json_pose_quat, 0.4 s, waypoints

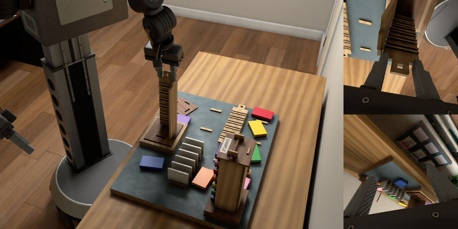R 420 -402 1006, 46 40 -79, -89 11 -45, 77. L 502 59 1093, -10 20 -97, -89 -46 0, 38. Base. Camera 1267 -574 1756, -58 50 -64, 65 76 0
{"right": {"position": [0.420, -0.402, 1.006], "rotation": [0.320, -0.667, 0.672, -0.019], "gripper": 0.077}, "left": {"position": [0.502, 0.059, 1.093], "rotation": [0.060, -0.848, 0.518, 0.097], "gripper": 0.038}, "base": [0.000, 0.000, 0.000]}

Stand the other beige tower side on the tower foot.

{"right": {"rotation": [0.323, -0.666, 0.672, -0.019]}, "left": {"position": [0.502, 0.059, 1.097], "rotation": [0.056, -0.848, 0.519, 0.091]}, "base": [0.000, 0.000, -0.001]}
